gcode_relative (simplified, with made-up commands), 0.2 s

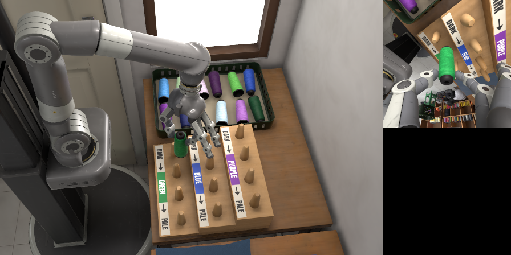R 411 -57 208, -17 -27 -95, 83 -55 0, 36, tips 0 -32 176, 30 114 165, 0 27 178, -30 114 165. Base. Camera 360 -745 1243, 7 57 -82, 99 -11 1

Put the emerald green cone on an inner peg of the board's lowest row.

G91 G1 X-5.1 Y-8.8 Z-0.3 A0.0 B0.3 C-1.6 S20.7
